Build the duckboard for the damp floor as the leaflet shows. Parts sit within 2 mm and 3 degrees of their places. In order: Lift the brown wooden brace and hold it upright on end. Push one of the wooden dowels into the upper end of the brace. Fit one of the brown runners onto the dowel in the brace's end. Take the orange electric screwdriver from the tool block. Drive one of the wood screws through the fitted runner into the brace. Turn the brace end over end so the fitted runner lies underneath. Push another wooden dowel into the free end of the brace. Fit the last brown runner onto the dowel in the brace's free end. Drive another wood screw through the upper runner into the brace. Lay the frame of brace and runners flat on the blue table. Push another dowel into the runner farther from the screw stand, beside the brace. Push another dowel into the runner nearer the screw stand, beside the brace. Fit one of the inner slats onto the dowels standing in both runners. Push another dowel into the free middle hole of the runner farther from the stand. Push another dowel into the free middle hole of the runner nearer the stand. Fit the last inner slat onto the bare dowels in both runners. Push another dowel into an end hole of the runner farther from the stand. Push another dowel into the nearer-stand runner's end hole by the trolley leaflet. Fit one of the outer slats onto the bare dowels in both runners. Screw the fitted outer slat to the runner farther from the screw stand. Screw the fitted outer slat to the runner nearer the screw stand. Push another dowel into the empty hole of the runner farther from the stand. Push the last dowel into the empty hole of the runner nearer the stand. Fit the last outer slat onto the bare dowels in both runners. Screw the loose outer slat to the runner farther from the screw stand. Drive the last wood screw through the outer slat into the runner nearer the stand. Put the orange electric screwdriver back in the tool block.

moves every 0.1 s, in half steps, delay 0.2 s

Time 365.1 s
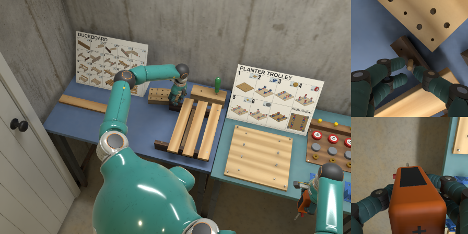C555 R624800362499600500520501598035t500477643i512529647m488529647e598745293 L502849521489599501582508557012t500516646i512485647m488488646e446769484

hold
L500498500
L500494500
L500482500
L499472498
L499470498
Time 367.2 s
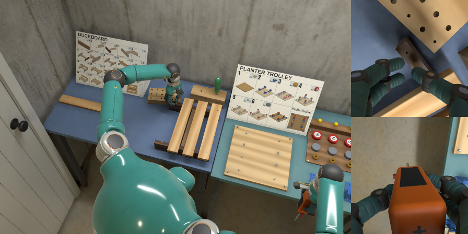C555 R624800362499600499520501598035t500477643i512529647m488529647e598745293 L498849521502600502582497557008t500511642i512485647m488486646e436768484

L489540493t500510506
Lt500511506
Lt500513507
L489538493t500514507
Lt500515508
L490544495t500515508
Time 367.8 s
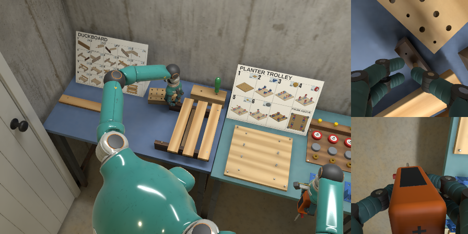C555 R624800361499600499520501598035t500477643i512529647m488529647e598745293 L498850521503600502582496557008t500511643i512485647m488486646e436768484

L490548495t500516507
Lt500518507
Lt500519507
Lt500520508
Lt500521508
L490540495t500526507i500496500m500495500
L490514495t500537505i500488500m500487500
L486482496495500507500t500548501i500480500m500480500e497480497
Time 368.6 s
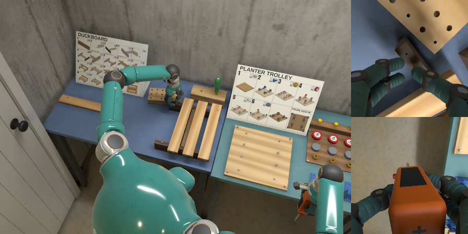C555 R624800361499600500520501598035t500477643i512529647m488529647e598745293 L498850521503600502582496557009t500511644i512485647m488486646e435768484

L471450503497496503500t500553497i500478500m500478500
L444424505500490500500t500509497m500484500
L409460501498484501500t500488499
L388496503498482501500t500482501
L379514508498480501500
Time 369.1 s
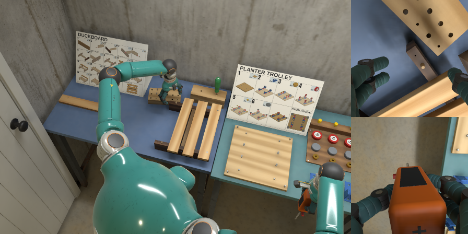C555 R624799362499600500520500598035t500477643i512529647m488529647e598745293 L489839521501600501579499561078t500557645i512461647m488461646e425760482

L379514508498480501500
L380514507498480501500t500498500
L379514506498480501500
L380514507498480501500
L382512509500480500500
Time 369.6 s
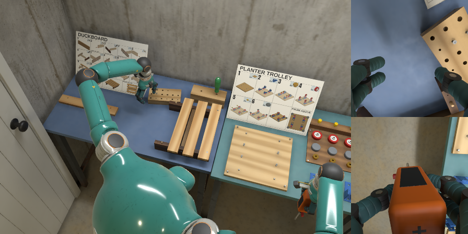C555 R624799362499600500520500598035t500477643i512529647m488529647e598745293 L454842523500600500565499576066t500542646i512460647m488459646e404756473

L382512509500480500500
L379512508500480500500
L379512508498480501500
L380512507498480501500
L380512507500480500500
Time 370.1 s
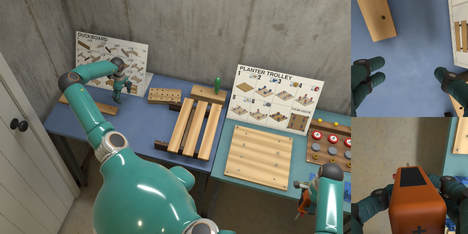C555 R624800362499600500520500598035t500477643i512529647m488529647e598745293 L425844525501600501551499586066t500542646i512460647m488459646e393752465

L380512507500480500500
L380512507500480500500
L383514507501480502500
L395520505500482503500
L413530506498486501500
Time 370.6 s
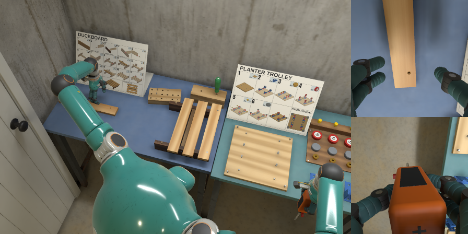C555 R624800362499600500520501598035t500477643i512529647m488529647e598745293 L392847527501600500534499594066t500542646i512460647m488459646e389752462

L449540504500492500500
L481542503
L499526498
hold
hold
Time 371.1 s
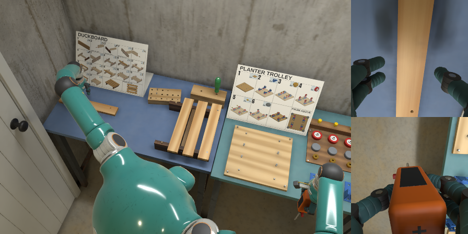C555 R624800362499600500520501598035t500477643i512529647m488529647e598745293 L377856528500600500526500597066t500542646i512460647m488459646e391759465

L500502500
L500506500
L503520503500502500500
L504536505500504500500e516520518
L504542505500504500500
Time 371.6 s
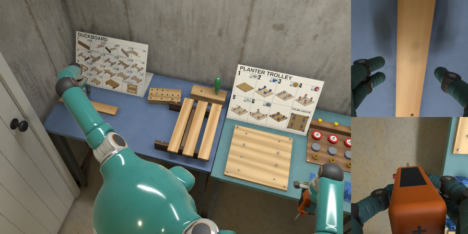C555 R624800362499600500520501598035t500477643i512529647m488529647e598745293 L378857528500600501527499596066t500542646i512460647m488459646e392760466

L503536503500504500500t500496500i500504500m500504500
L498526501500502500500t500488500i500512500m500512500
L499526498t500488500i500512500m500512500
L500518500t500492500i500506500m500507500
Lt500491498i500507499m500506499
